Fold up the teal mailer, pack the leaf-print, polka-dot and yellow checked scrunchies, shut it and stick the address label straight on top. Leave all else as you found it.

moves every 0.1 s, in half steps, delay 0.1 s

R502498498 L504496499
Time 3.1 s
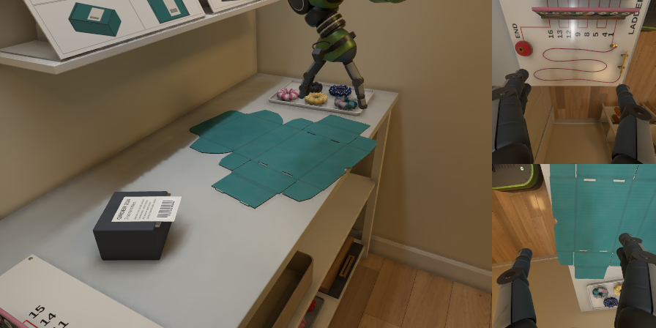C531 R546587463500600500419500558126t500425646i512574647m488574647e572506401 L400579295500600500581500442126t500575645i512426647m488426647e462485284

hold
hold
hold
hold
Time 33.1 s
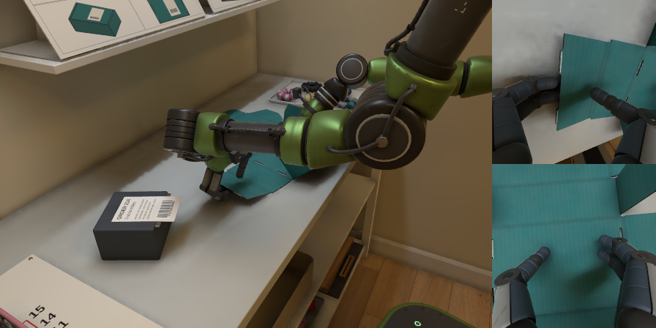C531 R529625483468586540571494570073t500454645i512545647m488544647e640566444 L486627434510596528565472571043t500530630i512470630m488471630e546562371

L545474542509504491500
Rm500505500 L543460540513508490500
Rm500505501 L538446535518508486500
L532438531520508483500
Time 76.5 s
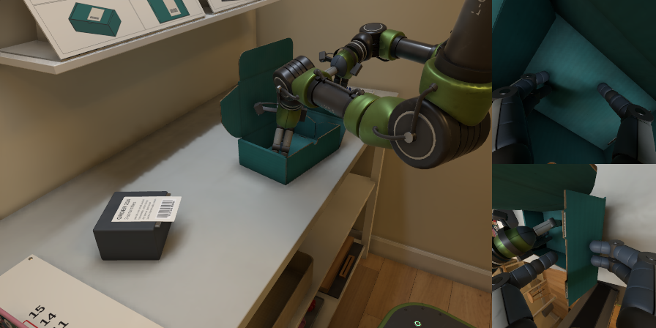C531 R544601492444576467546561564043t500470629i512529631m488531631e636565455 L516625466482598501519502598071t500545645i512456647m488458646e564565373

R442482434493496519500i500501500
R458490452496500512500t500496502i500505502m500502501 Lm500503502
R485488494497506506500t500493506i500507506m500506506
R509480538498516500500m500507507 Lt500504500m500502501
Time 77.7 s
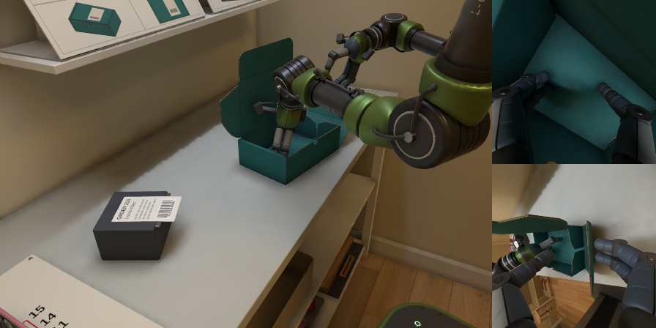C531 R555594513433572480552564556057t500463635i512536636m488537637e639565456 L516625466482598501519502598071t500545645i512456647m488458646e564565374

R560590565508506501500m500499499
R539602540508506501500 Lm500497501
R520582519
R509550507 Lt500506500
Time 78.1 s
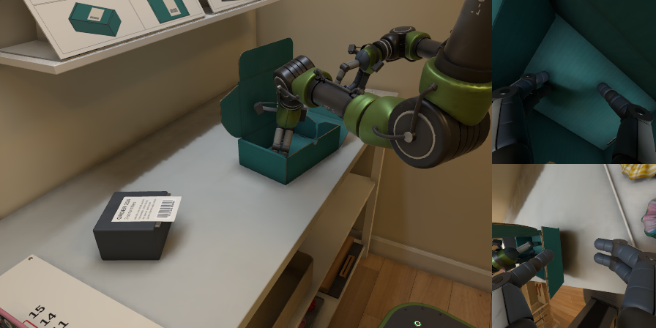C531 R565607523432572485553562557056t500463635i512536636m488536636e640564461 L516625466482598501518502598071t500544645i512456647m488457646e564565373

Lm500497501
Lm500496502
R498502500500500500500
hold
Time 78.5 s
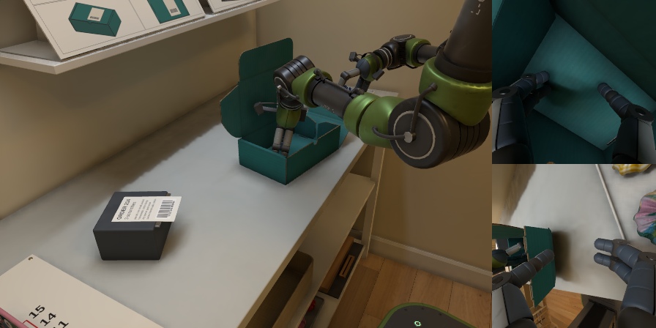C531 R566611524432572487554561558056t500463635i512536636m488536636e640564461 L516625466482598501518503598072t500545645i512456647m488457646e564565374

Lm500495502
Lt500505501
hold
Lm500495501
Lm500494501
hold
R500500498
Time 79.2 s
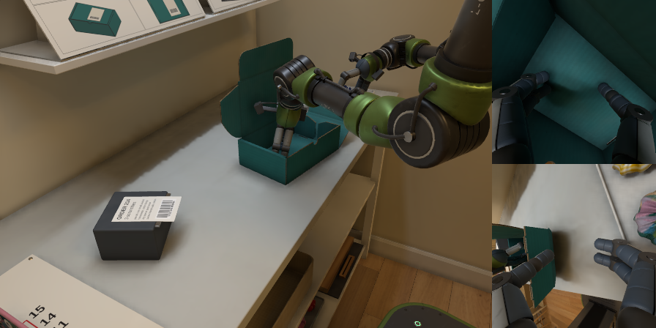C531 R566611524432572487554562558056t500463635i512536636m488536636e640564462 L516625467482598501518502598073t500546646i512456647m488457647e564565374

Lt500504500
Lm500493501
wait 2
R478512481498500502500
R461522462495500505500
R447512444495500507500 Lm500493501
R442492438497502510500
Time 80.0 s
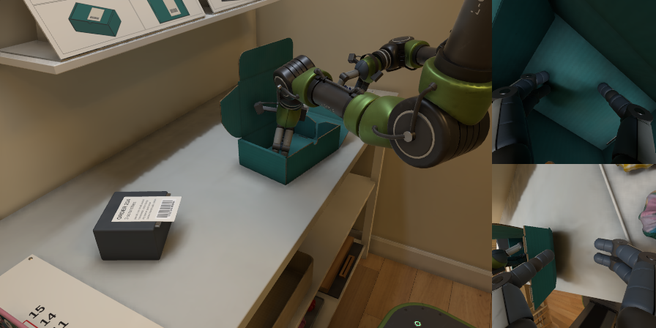C531 R564613522431571486553563557056t500463635i512536636m488536636e639564461 L516625467482598501518503598072t500545646i512456647m488456647e564565374

R442468436499504510500
R442456434499506510500 Lm500492501
R440456433503508508500 Lm500492500
R437466429505510509500
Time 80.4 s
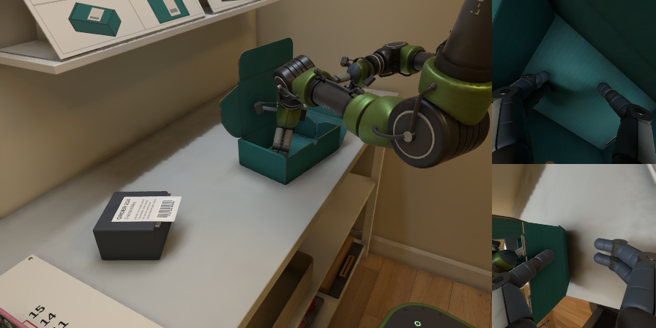C531 R555610513428568486551566555056t500463635i512536636m488536636e640565454 L516625467482598501518502598072t500545646i512456647m488456647e564565374

R435476427509510507500
R433486425513512508500 Lt500505500
R433498425517512506500 Lm500492501
R437512429522514505500
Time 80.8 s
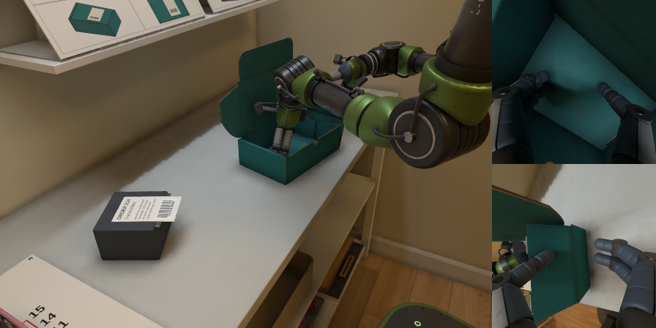C531 R545606502425566492552566555056t500463635i512536636m488536636e643566446 L516625467482598501518502598073t500545646i512456647m488456646e564565374

R449526445529514496500
R462536465534514486500t500504495i500496495m500496495 Lm500491501
R474540480537510477500i500495495m500495495
R482540487538506473500t500504495
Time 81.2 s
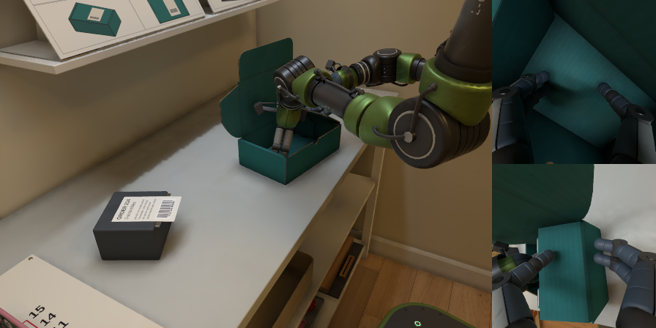C531 R537608494425566507556557560054t500464634i512535635m488535635e648566440 L516625467482598501518502598073t500546646i512456647m488456646e564565374

R487538494534502472500t500505498i500496498m500496498
R490534499530500474500t500505499i500496499m500501500 Lm500490501
R492532503525498477500t500505500i500496499
R492530503523498479500t500501500i500495500 Lt500504499
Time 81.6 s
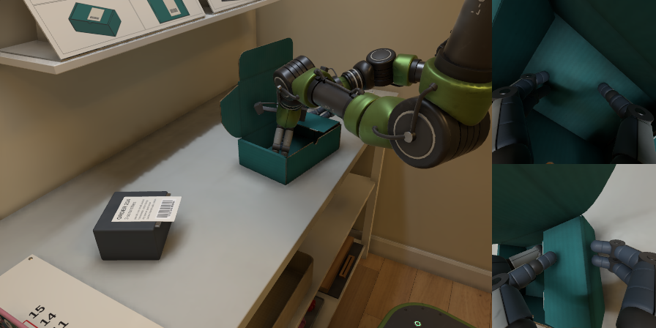C531 R535614492436574521564537567045t500468629i512530631m488531631e649566440 L516625467482598501518502598073t500546646i512456647m488456646e564565374

R493528505521500481500t500499500i500495500
R497526506519500482500i500495500
R499522506518500484500t500502500i500499500m500499500 Lt500502500
R501520506516500486500t500506498i500499499m500497499 Lt500502501m500490502
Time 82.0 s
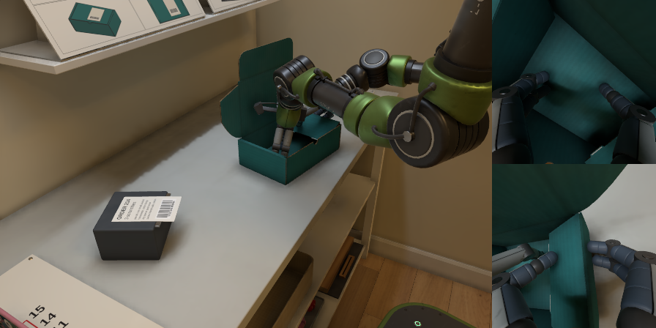C531 R534619494443577529567522571042t500469629i512525631m488532631e647566441 L516625467482598500518503598074t500547645i512456647m488456646e564565374

R501518506512500489500
R501518506509502491500t500504499i500499499 Lt500501501
R503518506t500502500i500498500m500497499 Lm500489501
R503518506505500495500t500502501
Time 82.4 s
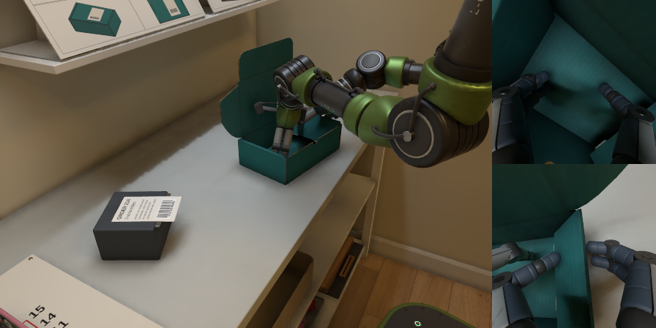C531 R534621495448578535568513572035t500474627i512524630m488530631e647566442 L516625467482598500518503598074t500547645i512456647m488456647e564565374

R503516506505498495500i500498500 Lt500501501
R501512506507496495500i500498500m500498500 Lt500501501
R501510504507494495500t500503500i500497500m500498500
R501508504507494495500t500504499i500497499m500497499 Lt500501500
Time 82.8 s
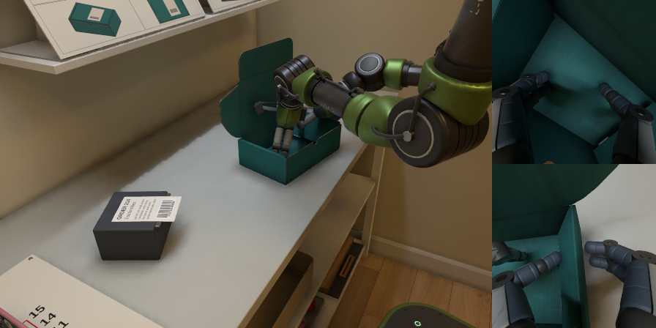C531 R535624496450579537568509572032t500476628i512522630m488528630e646566442 L516625467482598501518503598074t500546646i512456647m488456647e564565374

R502506502505494495500t500504499i500497499m500497499
Rt500505498i500497499m500496499 Lt500501500
Ri500497500 Lt500500501
Rt500506498i500497499m500497499 Lt500499500
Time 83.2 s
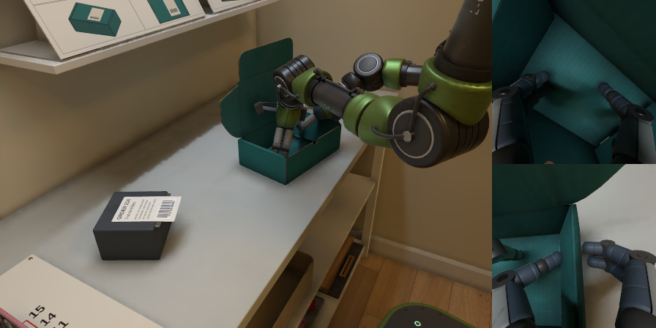C531 R535624496451579537566506575027t500477628i512519629m488524629e645566442 L516625467482598501518503598074t500546646i512456647m488456647e564565374

Rt500506498i500497499m500497499
R500500500t500507498i500497499m500497500 L500500500500500500500
Rt500507498i500496499m500497500
Rt500508498i500496499m500497500
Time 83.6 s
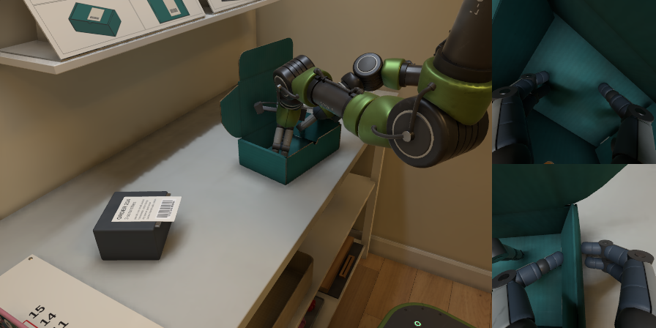C531 R535624496451579537566505575023t500479627i512517629m488521628e645566443 L516625467483598500518503598074t500546645i512456647m488455647e564565374

Rt500508497i500494498m500497499
Ri500493498m500497499 Lm500499499
Rt500508497i500492497m500497499 Lt500490500i500507500m500503500
Ri500491497 Lt500478497i500517499m500515500
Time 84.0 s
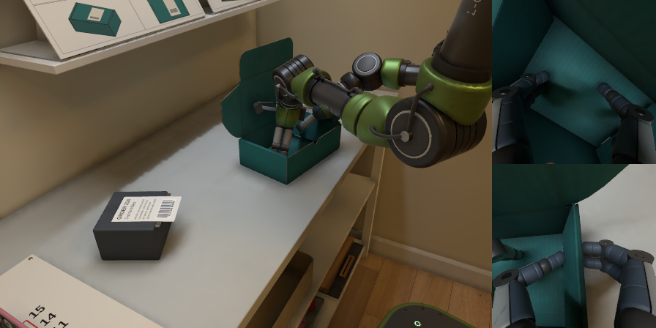C531 R535624496451579538566505575020t500481627i512517629m488519628e645566442 L516625467483598501518503598078t500546645i512456647m488446647e564565374

L501504496t500471494i500522497m500522499
R502502498502498500500t500504498i500493498m500499500 L501514492t500481496i500514498m500518499
R502504498 L501520490t500518502i500487501m500501499
Rt500506497i500492497m500498499 Lt500525504m500496500
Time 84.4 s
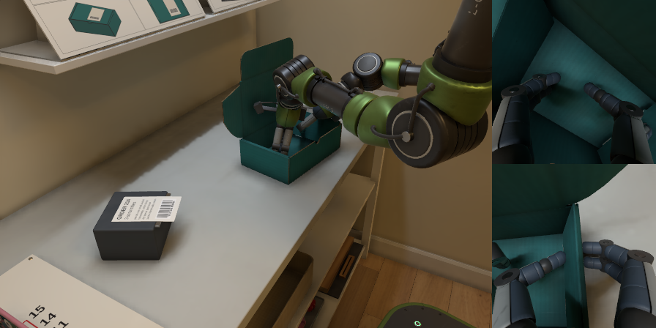C531 R535624496451579538566505575019t500482628i512518630m488519629e645566442 L516625467482598500518503598037t500521641i512474645m488460647e564565374

Rt500507497i500491497m500497499 Lm500494500
R500500500 L500500500500500500500t500515501m500493501
Ri500490496m500496499 Lt500513501m500492502
Rt500507496 Lt500513501m500491502
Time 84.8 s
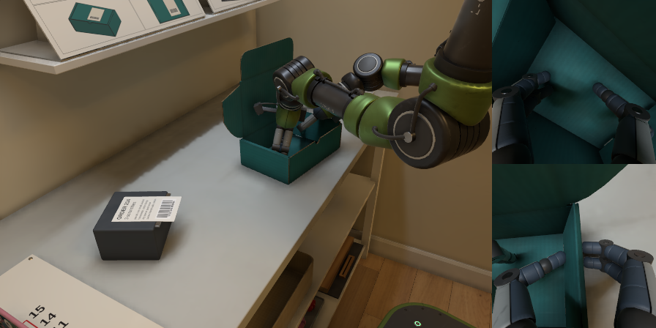C531 R535624496451578538566505575019t500482628i512517630m488519629e645566442 L516625466482598501518502598063t500538645i512457647m488460645e564565373

Lt500510500m500493501
hold
Lt500502500
Rt500505498i500494498m500500501 L501504496t500497500
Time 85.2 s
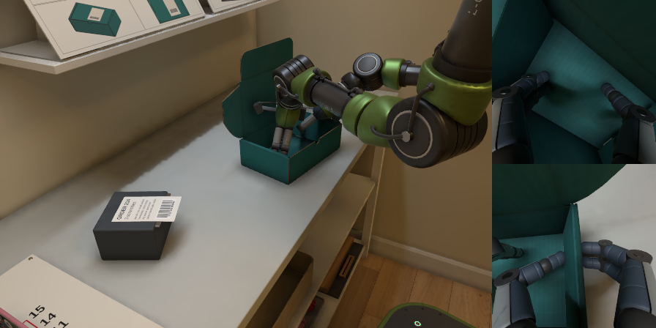C531 R535624496451579538566505575018t500482628i512516629m488517628e645566442 L516625467482598500518503598079t500551645i512456647m488454647e564565374

R502500498 L503510494t500494500
R502502498 L503518492t500493500m500498500
Rt500506497i500493497m500499499 L503520490t500494500m500499500
Rt500507497i500492497m500498499 Lt500495500
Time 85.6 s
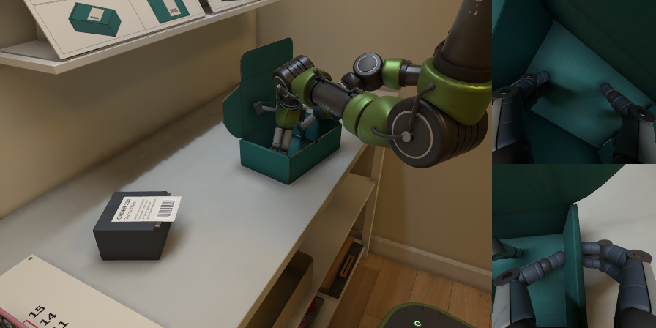C531 R535624496451579538566505575018t500482628i512516630m488518629e646566442 L516625467482598501518503598077t500548645i512456647m488453646e564565374

Rt500508496m500497499 L503520490t500494501m500501501
hold
R500502498500500498500t500509496i500491497 Lt500493501m500502501
Lm500503501
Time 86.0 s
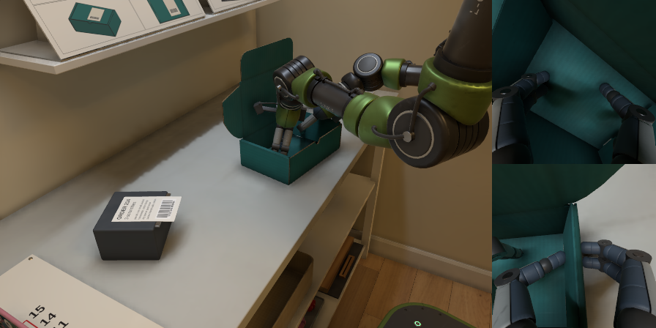C531 R535624496451578538566505575017t500482628i512516630m488517629e645566442 L516625467482598501518502598077t500548645i512456647m488452646e564565374

Lt500493500m500504501
Lt500492500
Rt500510494i500489495m500496498 Lm500505501
R502504498504500503500t500516490i500485493m500491496 Lt500492500m500506501
R502504498506502503500t500518488i500483491m500490495
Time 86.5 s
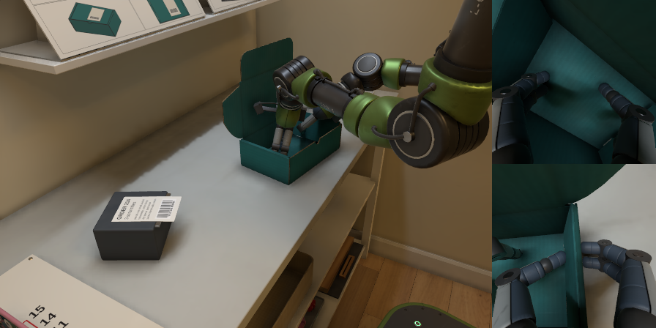C531 R535624496452579538566504575017t500483628i512516630m488517629e645566442 L516625467482598501518502598076t500547645i512456647m488452646e564565374

R502504498507502505500m500490495 Lm500507502
R502506498509504505500t500517489i500483492m500490496 Lt500492501m500508502
R501506496509504505500i500483492
R501506496509504505500 Lm500509502
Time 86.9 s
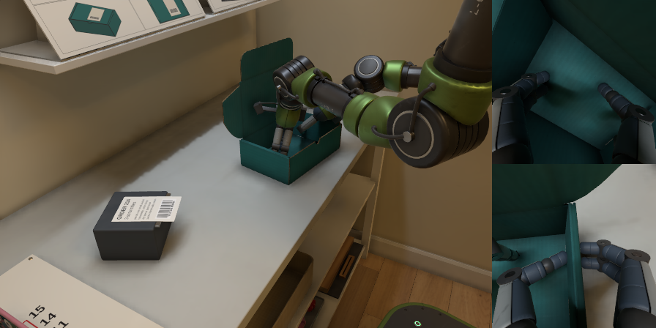C531 R535625497451576542567502574012t500485627i512514629m488515628e646566442 L516625467482598501518502598074t500545645i512456647m488453646e564565374

R501506496509504505500 Lm500509501
R501508496509502505500 Lt500494500m500510501
R501508496509502505500
R501510496509502505500 Lm500511500
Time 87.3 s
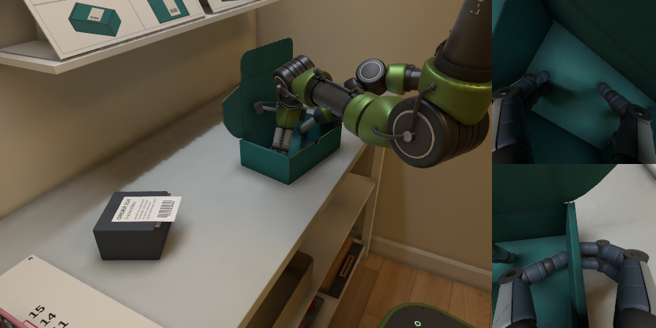C531 R535625497450573547568500573011t500486627i512514629m488514627e648566441 L516625467482598501518502598073t500544646i512456647m488453647e564565374

R501512496511502508500 Lt500495500
R503512496511502510500 Lm500511500
R503514496513502512500 Lm500511500
R503514496512502514500 Lt500495500m500512500
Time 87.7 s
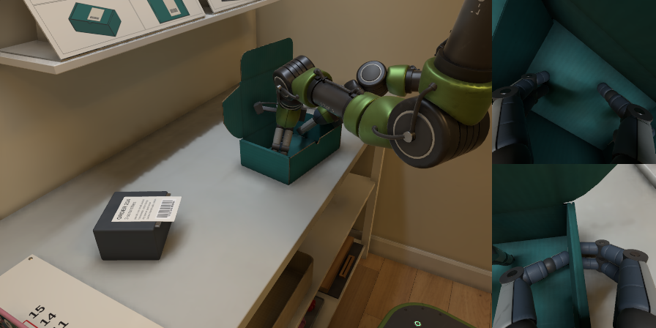C531 R535625497451571550570498572008t500488627i512513629m488514627e648566441 L516625467482598501518502598073t500545646i512456647m488454647e564565374

R503516496514500514500t500515489m500490496
R503518494514498516500
R501518494514498516500t500513491i500485493 Lm500512500
Ri500484492m500490496
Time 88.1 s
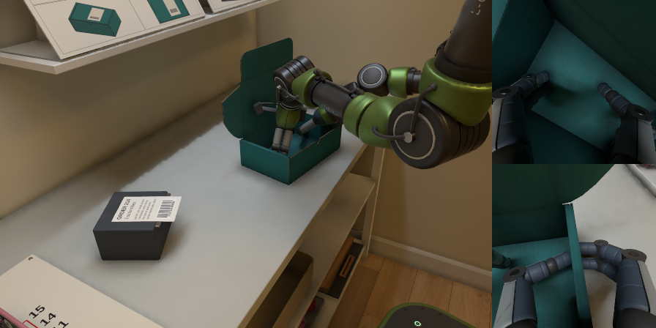C531 R535625498452569554571495570003t500492625i512512629m488513627e649566440 L516625466482598501518502598073t500545645i512456647m488455646e564565374

R503520492504500517500t500512492
Rt500511492
Lm500512501
R505522495
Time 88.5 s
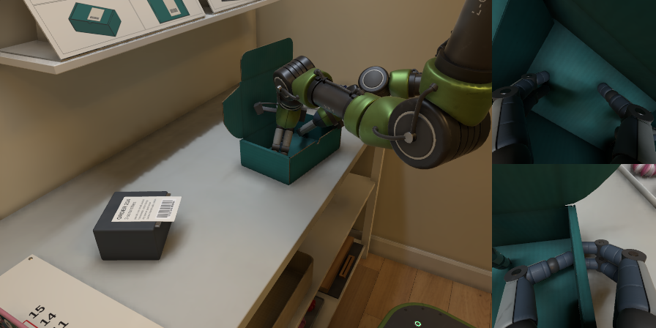C531 R535624498450565557571493570003t500493625i512513631m488513627e650566440 L516625466482598501518502598072t500545645i512456647m488455646e564565374

hold
Lt500496501
Rt500508494i500487493m500492497 Lm500513501
Rt500503498i500495498m500497499
R506524497t500499500i500501500m500501500
Rt500498500i500502500m500502500 Lm500513500
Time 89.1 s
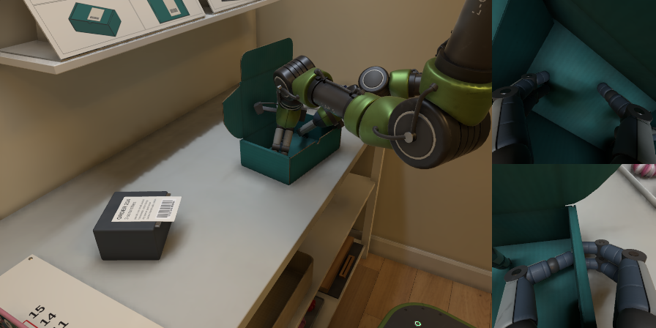C531 R535624498450565557571493571004t500493625i512513631m488514628e650566440 L516625466482598501518502598072t500545646i512456647m488455647e564565374

Rt500497500i500502500m500503500 Lt500496500
R507524495498498512500t500496500i500503500m500504500 Lm500512500
R507522495t500487502i500509500m500510502
Rt500487503m500508502
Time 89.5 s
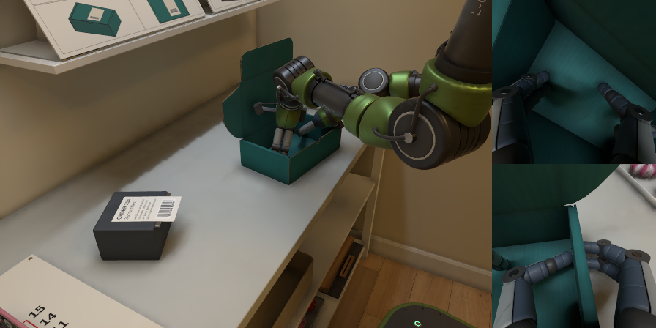C531 R535625498450564558571493570010t500490626i512516631m488517628e650566440 L516625466482598501518502598073t500546646i512456647m488456647e564565374

Rt500490503i500506499m500504502 Lm500511500
Rt500495502i500502499
R505522493m500499501
R503522490 Lt500495500m500511500
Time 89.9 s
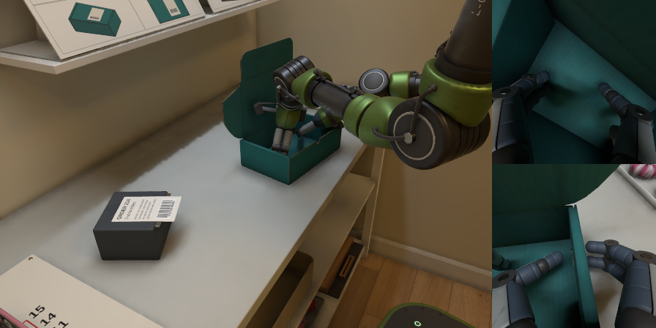C531 R535624498449564558571493570029t500477629i512523630m488523630e650566440 L516625466482598501518502598073t500546646i512456647m488456647e564565374

R502522488
R500520488 Lt500495500m500511500
R499512490t500495500i500504500m500505500
R499502492499494508500i500505500
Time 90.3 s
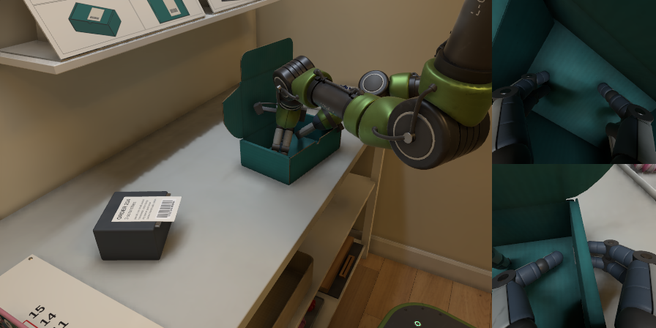C531 R535626497450565557572495569029t500476629i512523630m488523630e650566440 L516625466482598501518502598072t500545645i512456647m488455646e564565374

R501492494499494506500
R503478496496494503500t500498500
R504464501494494501500t500496500i500504500m500504500
R504440503490494499500
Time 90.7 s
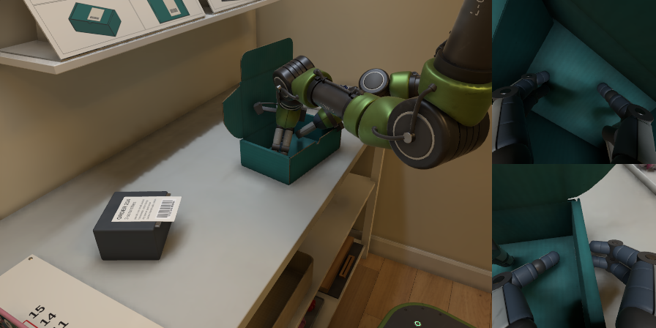C531 R535625496449566554571497571039t500472629i512528630m488528630e650566440 L516625466482598501518502598072t500544645i512456647m488455646e564565374

R503424504489494494500
R503408504487496490500 Lt500497501m500513501
R505398507485496488500t500496504i500504504m500504504
R515406512485486490500t500490513i500510513m500510513
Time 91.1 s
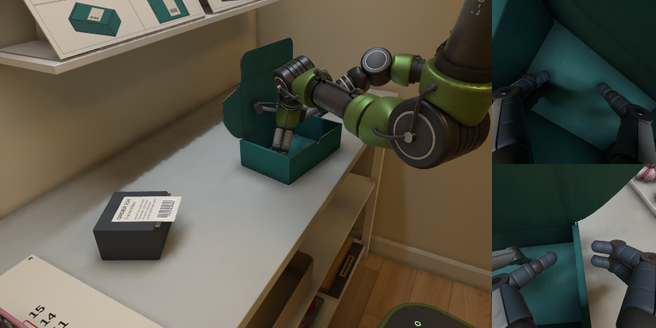C531 R535613496449571549568499573045t500468629i512531630m488531631e651566439 L516625466482598501518502598072t500544645i512456647m488455646e564565374

R522420519487474494500m500510512
R531434526486464496500t500493508 Lt500498500m500513500
R534442533486460498500t500497503i500502503
R533446537486458500500 Lm500513500
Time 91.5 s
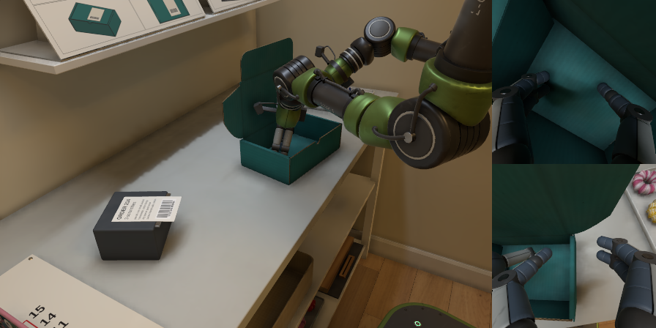C531 R539601499446576537559503581066t500458641i512541643m488541643e648566441 L516625466482598501518503598072t500545646i512456647m488455647e564565374

R529448542488458500500
R520452545488458500500 Lm500513500
R506456545486458500500
R489460537486458500500
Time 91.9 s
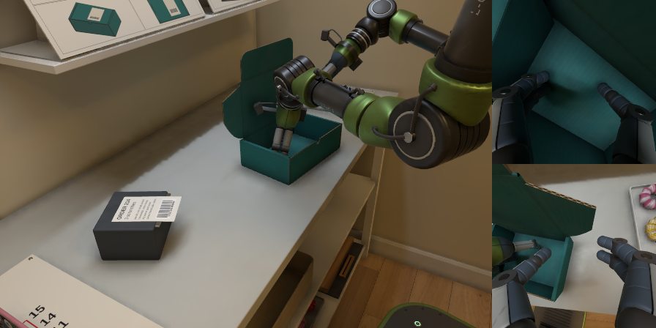C531 R543593504440577519539509591067t500457642i512542644m488541643e642566446 L516625466482598501518503598072t500545645i512456647m488455647e564565374

R476464527486460502500
R478474515490470501500
Lt500498501
hold
